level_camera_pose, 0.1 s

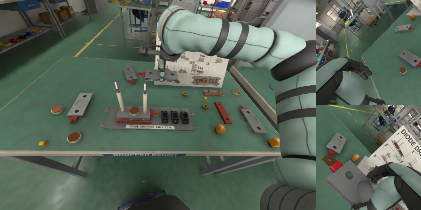R 38 244 375, 0 100 0, 0 0 100, 52, tips 13 6 105, 20 71 105, 5 71 105. L -449 74 107, 0 100 0, 9 0 -100, 53, tips 13 -7 104, 20 -72 105, 6 -72 105. Base. Camera 395, 7 76 65, 100 -9 0
R509561344500600500500500600052t500500500i500500500m500500500 L388518277500600500509500400053t500500500i500500500m500500500 B500500500

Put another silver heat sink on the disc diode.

R505549339500600500500500600037t502530494i499483498m500484496 Lt501500500m500499500
